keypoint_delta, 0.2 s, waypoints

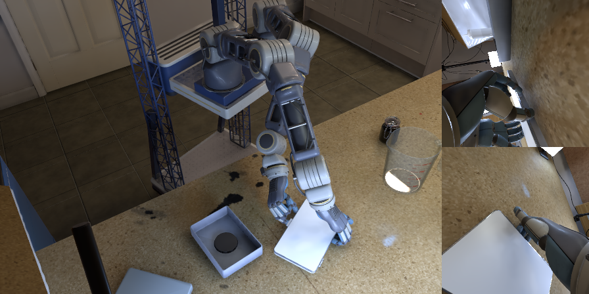R 217 901 628, -21 97 14, 79 26 -56, 0, tips 54 80 67, 19 68 88, 4 71 93, -12 68 89. L 123 891 669, 55 71 -44, 55 8 83, 27, tips 15 -5 104, 18 -53 105, 6 -37 62, -8 -28 56. Camera 909, -5 67 74, 100 8 0

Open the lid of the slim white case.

R485507510502499502502499502t501499501i500499500m501500502r501498500 L515497496497503497497493488t496499500i500500500m500500500r500500500
